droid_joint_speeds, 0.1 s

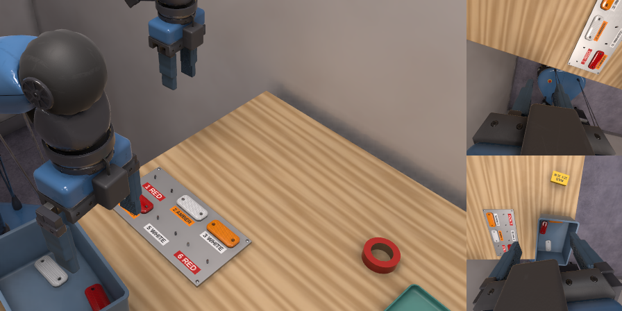R joints -9 33 78 0 -110 9, 616 -133 240, 2 0 -100, 0 -100 0, 94. L joints 4 2 111 -1 -113 -7, 437 243 175, 0 1 -100, -5 -100 -1, 42. Torso joints 803. Camera 945 -380 743, -38 62 -69, 83 56 5

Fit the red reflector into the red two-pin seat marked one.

[0.02, -0.05, 0.16, 0.02, 0.03, -0.01, 0.00, -0.61, 0.14, -0.20, -0.03, 0.06, 0.42, 0.56, 0.000]
